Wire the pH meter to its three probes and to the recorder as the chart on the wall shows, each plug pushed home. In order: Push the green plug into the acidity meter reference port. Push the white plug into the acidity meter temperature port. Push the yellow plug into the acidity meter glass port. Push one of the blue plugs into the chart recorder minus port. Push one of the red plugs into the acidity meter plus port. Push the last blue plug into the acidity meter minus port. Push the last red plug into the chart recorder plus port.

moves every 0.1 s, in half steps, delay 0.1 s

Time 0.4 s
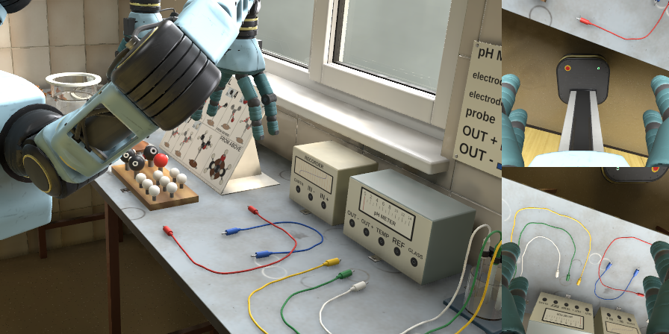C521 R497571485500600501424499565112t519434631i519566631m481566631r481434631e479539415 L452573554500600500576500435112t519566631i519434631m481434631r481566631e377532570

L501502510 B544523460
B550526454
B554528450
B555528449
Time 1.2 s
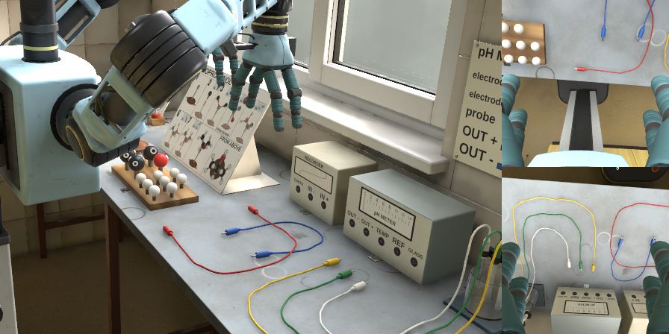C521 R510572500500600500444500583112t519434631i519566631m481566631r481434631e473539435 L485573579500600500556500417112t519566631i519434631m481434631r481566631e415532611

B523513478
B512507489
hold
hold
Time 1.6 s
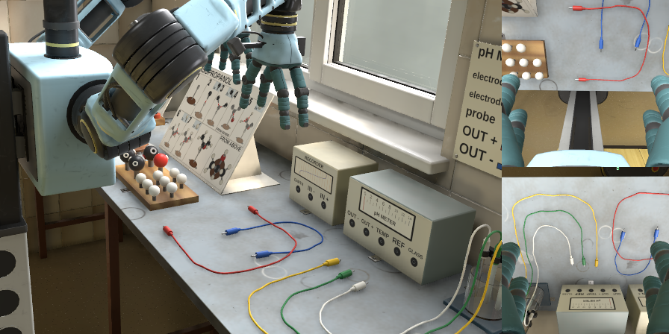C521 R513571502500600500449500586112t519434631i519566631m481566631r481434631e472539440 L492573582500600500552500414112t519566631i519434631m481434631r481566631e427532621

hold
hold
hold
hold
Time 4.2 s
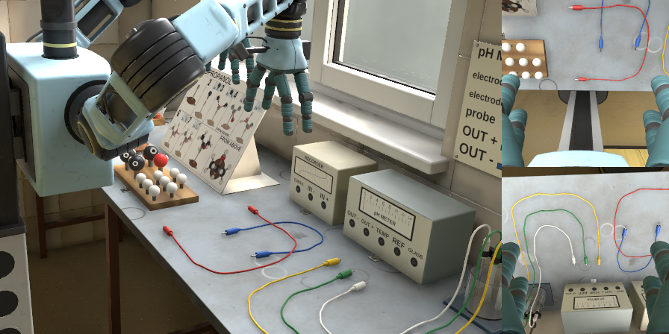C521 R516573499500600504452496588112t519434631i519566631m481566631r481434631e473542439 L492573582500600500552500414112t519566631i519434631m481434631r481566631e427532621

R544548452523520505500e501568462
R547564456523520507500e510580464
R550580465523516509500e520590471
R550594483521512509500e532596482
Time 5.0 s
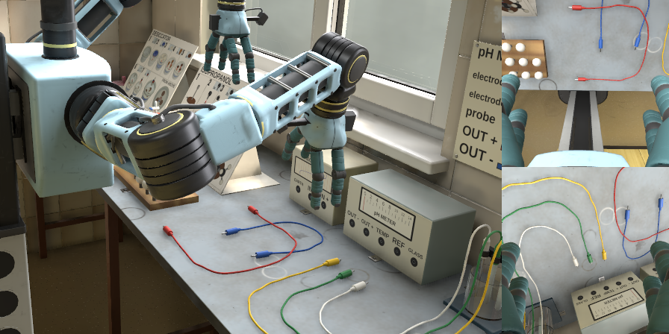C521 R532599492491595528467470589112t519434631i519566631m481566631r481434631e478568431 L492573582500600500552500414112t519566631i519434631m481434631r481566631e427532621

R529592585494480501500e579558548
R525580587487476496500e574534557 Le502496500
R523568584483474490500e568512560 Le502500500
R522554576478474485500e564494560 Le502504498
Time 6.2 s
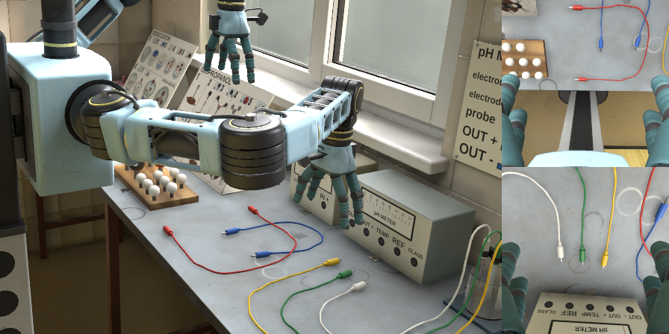C521 R544623518499600501439499580112t519434631i519566631m481566631r481434631e504573453 L492573582500600500552500414112t519566631i519434631m481434631r481566631e427532621

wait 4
R496498502
R494496503
hold
hold
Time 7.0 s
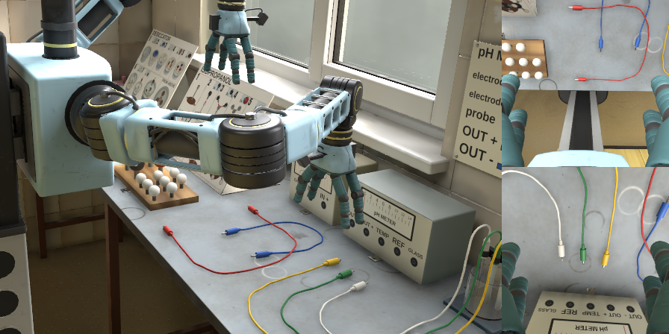C521 R544623518500600500439500580112t519434631i519566631m481566631r481434631e504573453 L492573582500600500552500414112t519566631i519434631m481434631r481566631e427532621

hold
R500506500t500506500i500494500m500494500r500506500 L486500516
R502512502t500512500i500488500m500488500r500512500 L472500534
R502518504t500512500 L451498561
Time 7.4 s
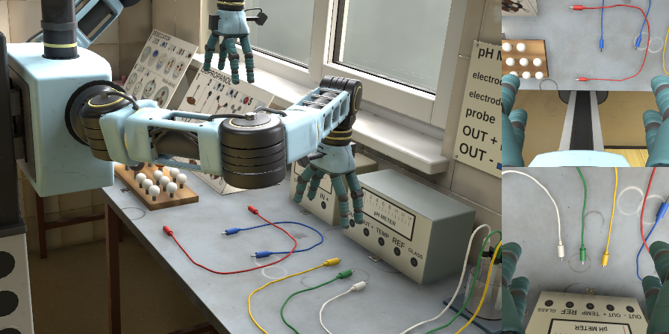C521 R544623518500600500439500579109t519437631i519563631m481563631r481437631e504573453 L491573583500600500552500414112t519566631i519434631m481434631r481566631e427532621

R503518506t500511500i500489500m500489500r500511500 L434498585
R503520506t500511500i500489500m500489500r500511500 L417498608
R505524505t500511495i500489498m500489498r500511498 L405500621e400518588
R507532507t500511490i500489493m500489493r500511493 L400500630e390526583
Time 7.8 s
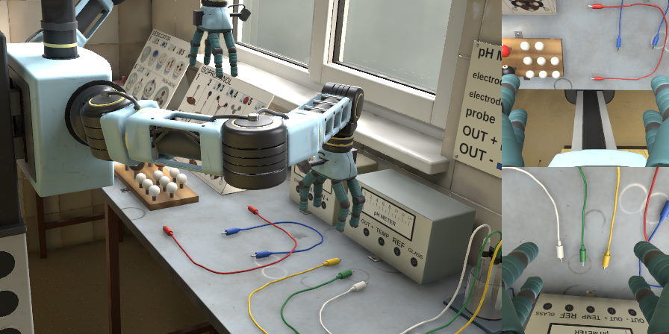C521 R545626519500600500439500579080t519453631i519549632m481549632r481451632e504573453 L480573597501600500552500414112t519566631i519434631m481434631r481566631e417533632

R509538507t500516482i500488486m500488486r500512486 L398498630e387534575
R511540509t500514485i500484483m500484483r500516483 L398500632e390544567
R511542509t500511488i500487485m500487485r500513485 L398500630e395552558
R511546509t500509493i500490489m500490489r500510489 L407500621e405552545
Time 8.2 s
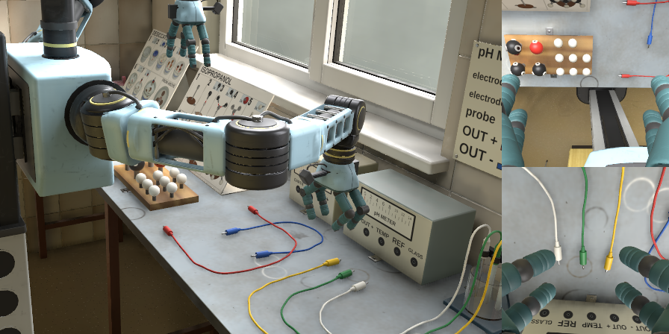C521 R547633520500600500439500580046t519471614i519533618m481533618r481467618e505575455 L464573619501600499552499414112t519566631i519434631m481434631r481566631e398538646

R513550508t500507496i500492493m500492493r500508493 L417500606e420548533
R513552508t500503499i500493497m500493497r500507497 L436500581
R515554508t500503500i500497499m500497499r500503499 L455500556
R515554508t500501500i500500499m500500499r500500499 L474498532
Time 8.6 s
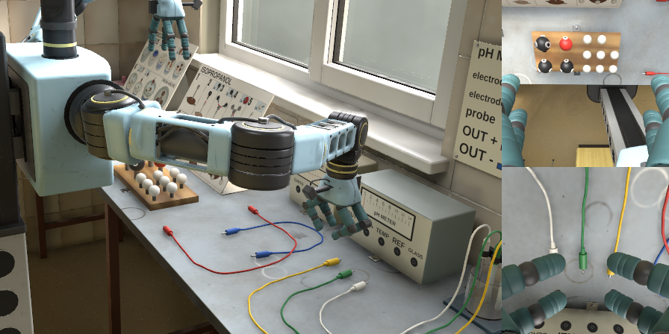C521 R549641522500600500439500579029t519478609i519523610m481523610r481477610e507576458 L451573635501600499552499414112t519566631i519434631m481434631r481566631e383546652

R515554508t500505498i500496497m500496497r500504497 L488498514
R513548508t500500499i500499499m500499499r500501499
R511544507500500498500t500503499i500494498m500494498r500506498
R509540505t500498501i500500501m500500501r500500501
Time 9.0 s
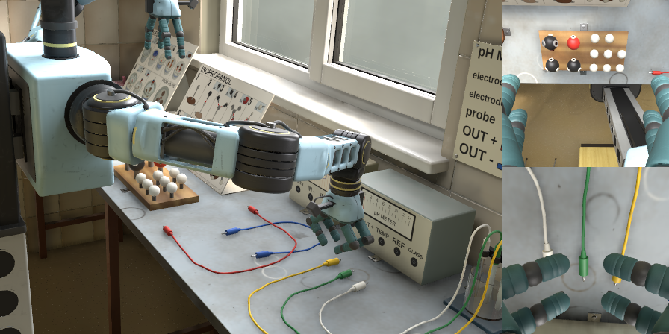C521 R552650523500600500439500579024t519481608i519521608m481521608r481479608e509579461 L449573638500600500552500414112t519566631i519434631m481434631r481566631e380548653

R509538505t500499501i500500501m500500501r500500501
R507534505500500500500
R504530503
R502524502
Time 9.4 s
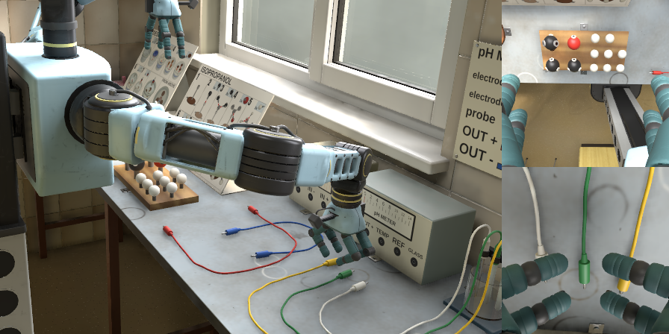C521 R554657524500600500439500580024t519480609i519520609m481520609r481480609e510581464 L449573638500600500552500414112t519566631i519434631m481434631r481566631e380548653

R500520502
R500516500
R500514500
hold
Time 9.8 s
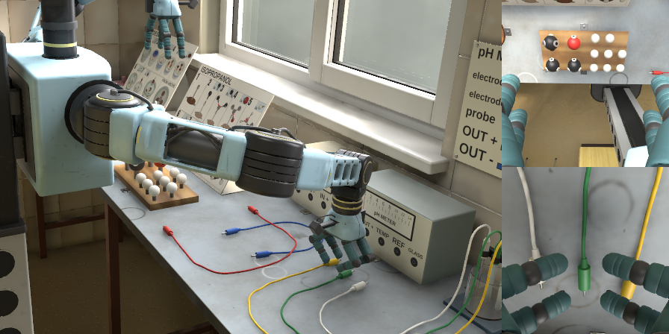C521 R554660525500600500439500580024t519480609i519520609m481520609r481480609e511583465 L449573638500600500552500414112t519566631i519434631m481434631r481566631e380548653

hold
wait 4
R500500498 L496500499
L496498499
hold
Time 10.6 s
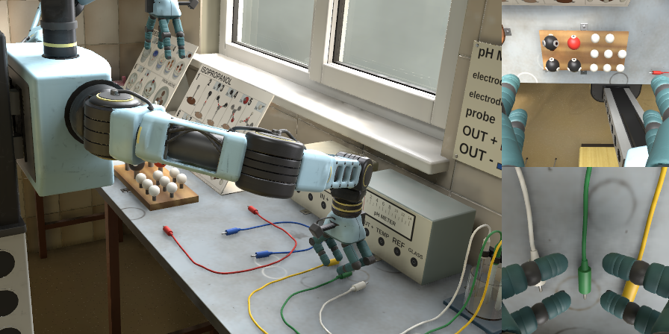C521 R555661525500600500439500579024t519480609i519520609m481520609r481480609e511583466 L449573638500600500552500414112t519566631i519434631m481434631r481566631e380548653

hold
hold
R496508497
R491520495
R491532493
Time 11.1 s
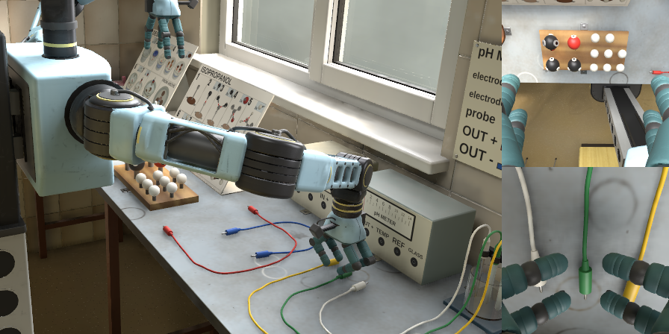C521 R555662524500600500439500579024t519480609i519520609m481520609r481480609e511583466 L449573638500600500552500414112t519566631i519434631m481434631r481566631e380548653

R493540495
R496538497
R498530498
R498516500
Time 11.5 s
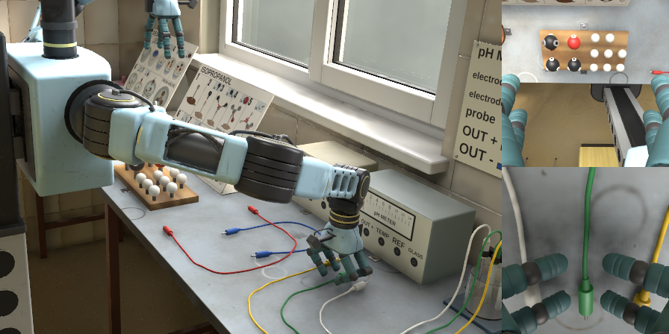C521 R554668524500600500439500580024t519480609i519520609m481520609r481480609e511585466 L449573638500600500552500414112t519566631i519434631m481434631r481566631e380548653

R498510500
hold
R498510500500500500500i500501501m500501501
Rr500499501
Rm500501502r500499502
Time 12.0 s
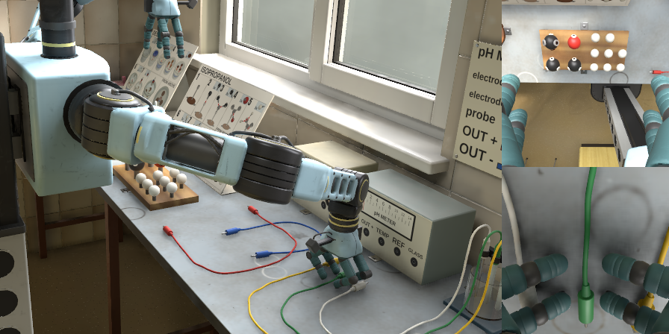C521 R554669524500600500439500580024t519480608i519520608m481520608r481480608e511586467 L448573638500600500552500414112t519566631i519434631m481434631r481566631e380548653

Rt500504501i500496501m500496501r500504501
hold
Rt500504501i500496501m500496501r500504501
Rt500504501i500496501m500496501r500504501
Rt500504501i500496501m500496501r500504501
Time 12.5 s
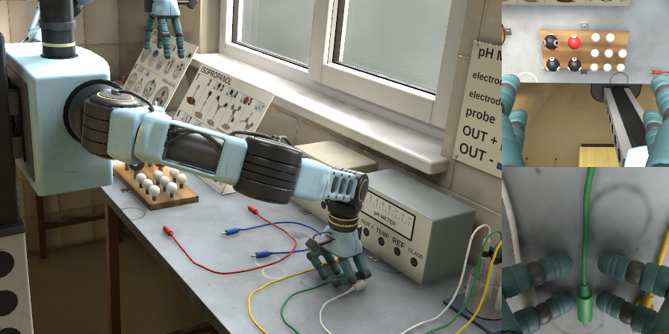C521 R554669524501600500439500580016t519484608i519516608m481516608r481483608e511586467 L448573638500600500552500414112t519566631i519434631m481434631r481566631e380548653

Rt500504501i500496501m500496501r500504501
R498508498t500504501i500496501m500501501r500499501
Rt500504501i500496501
Rt500504501i500496501
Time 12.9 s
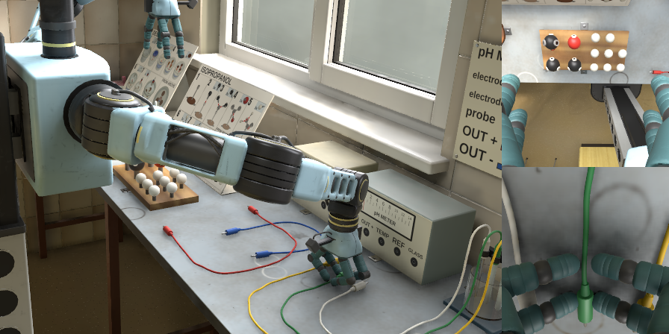C521 R554669524501600500439500580006t519489608i519512608m481513608r481486608e511586467 L448573638500600500552500414112t519566631i519434631m481434631r481566631e380548653

Rt500504501i500496501
Rt500504501i500496501
Rt500504501i500496501
Rt500500501i500500501
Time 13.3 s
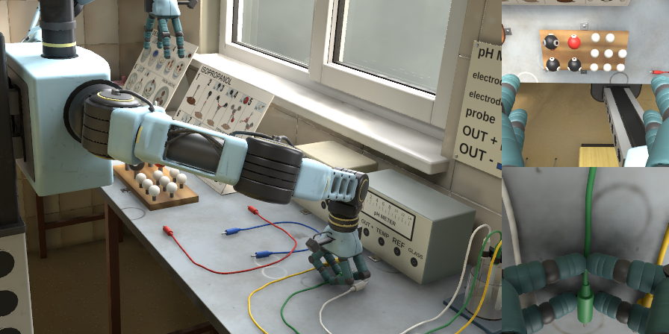C521 R554669524500600500439500580000t519494609i519508609m481514608r481485608e511586467 L449573638500600500552500414112t519566631i519434631m481434631r481566631e380548653

Rt500505495i500491493m500491494r500510494 L500500498
Rt500511490i500483485m500482486r500518486
Rt500515486i500478477m500478479r500522479
R498496498t500514487i500479479m500480481r500520481
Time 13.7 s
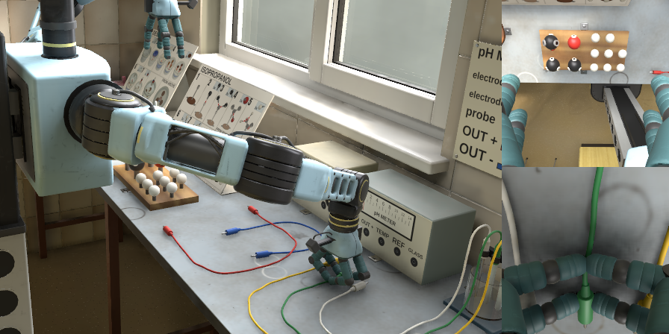C521 R554669524500600500439500580000t519494607i519507607m481511607r481488607e511586467 L449573638500600500552500414112t519566631i519434631m481434631r481566631e380548653

R500476498e499484496
R514456502503502496500
R542440511508508487500
R567450520514514480500
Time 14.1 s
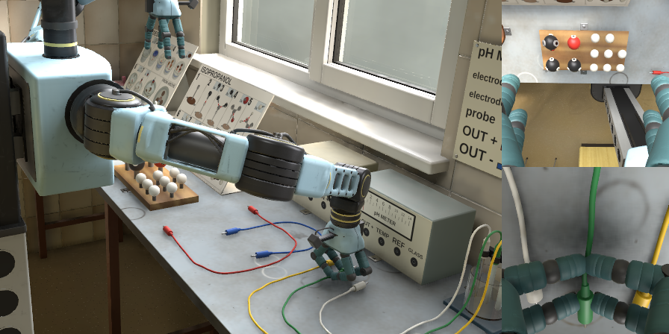C521 R555665524501600501440500580000t519494607i519506607m481511607r481488607e511584466 L449573638500600500552500414112t519566631i519434631m481434631r481566631e380548653

R588476529517516476500
R587500531515514478500
R570516529510510485500
R545514522
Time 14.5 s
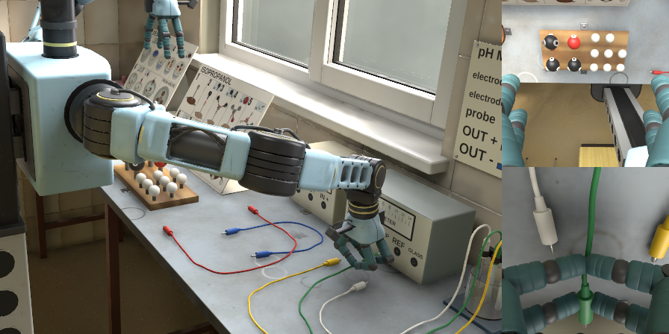C521 R569662529513599508447500585000t519494607i519506607m481511607r481488607e512584469 L449573638500600500552500414112t519566631i519434631m481434631r481566631e380548653

R522510513
hold
R502500500
R500498498502500498500
